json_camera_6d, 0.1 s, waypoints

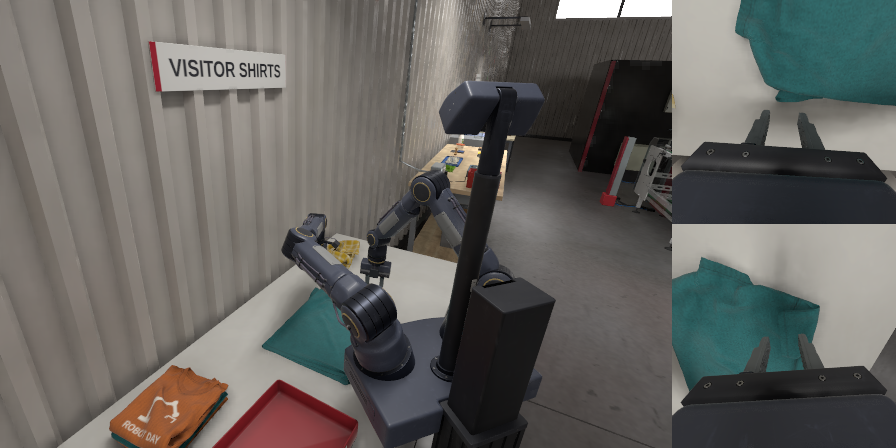R 147 254 1407, -4 92 39, 97 13 -21, 40. L -85 198 1517, -4 92 39, -45 33 -83, 40. Base. Camera 889, 4 -92 -39
{"right": {"position": [0.147, 0.254, 1.407], "rotation": [0.248, -0.367, 0.896, 0.968, 0.135, -0.213], "gripper": 0.040}, "left": {"position": [-0.085, 0.198, 1.517], "rotation": [0.895, 0.203, -0.398, -0.445, 0.331, -0.832], "gripper": 0.040}, "base": [0.000, 0.000, 0.000]}

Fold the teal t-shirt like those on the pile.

{"right": {"position": [0.146, 0.254, 1.407], "rotation": [0.248, -0.368, 0.896, 0.968, 0.134, -0.213], "gripper": 0.040}, "left": {"position": [-0.085, 0.198, 1.516], "rotation": [0.895, 0.203, -0.398, -0.445, 0.332, -0.832], "gripper": 0.040}, "base": [0.000, 0.001, -0.001]}
